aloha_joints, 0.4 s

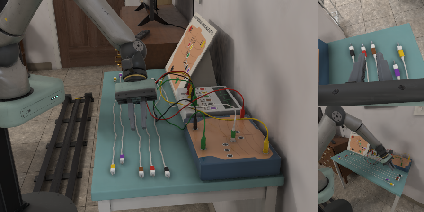R joints 1 37 3 100 -70 41 -58, 651 -119 116, 36 -58 -73, -90 -43 -10, 19. Torso joints 444. Base. Camera 1130 -918 567, -42 82 -39, 89 45 -3
[0.022, 0.641, 0.058, 1.753, -1.222, 0.716, -1.007, 0.17, 0.444, 0.000, 0.000, 0.000]

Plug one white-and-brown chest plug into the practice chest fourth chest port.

[-0.026, 0.782, -0.008, 1.760, -1.454, 0.682, -0.873, 0.17, 0.443, 0.000, 0.000, 0.000]
